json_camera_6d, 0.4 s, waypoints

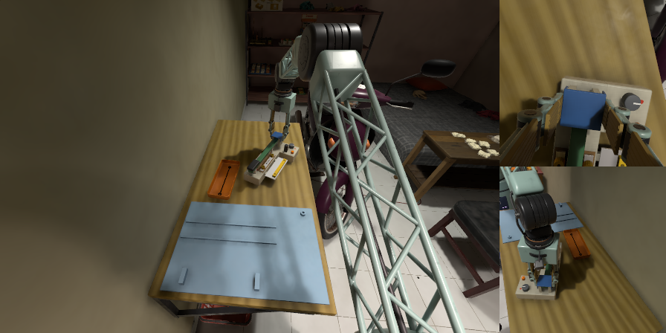R 163 -185 1146, 0 74 67, 87 34 -37, 59. Camera 760, 0 -74 -68
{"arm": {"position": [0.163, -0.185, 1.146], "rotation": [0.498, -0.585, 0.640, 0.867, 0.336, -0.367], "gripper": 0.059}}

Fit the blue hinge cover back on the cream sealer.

{"arm": {"position": [0.164, -0.177, 1.154], "rotation": [0.498, -0.585, 0.640, 0.867, 0.336, -0.367], "gripper": 0.050}}
